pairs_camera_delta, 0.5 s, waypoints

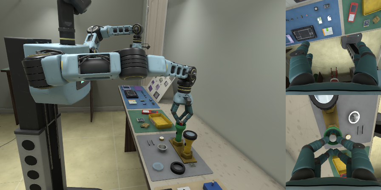R 178 115 782, -8 97 24, -100 -6 -7, 13, tips 19 -16 131, 19 14 131, -19 7 131, -19 -6 131. L -49 -228 1153, -7 95 31, 2 31 -95, 112, tips 19 66 131, 19 -66 131, -19 -66 131, -19 66 131. Base. Camera 467, 7 -95 -31

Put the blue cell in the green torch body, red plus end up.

R: position x=+1 y=+0 z=+0 grip=+15 thumb thumb_x=+0 thumb_y=-7 thumb_z=+0 index index_x=+0 index_y=+7 index_z=+0 middle middle_x=+0 middle_y=+13 middle_z=+0 ring ring_x=+0 ring_y=-14 ring_z=+0 | L: position x=+0 y=+0 z=+0 rotation rx=+0.1 ry=+0.0 rz=+0.0 | base forward=+0 left=+0 turn_left=+0.0
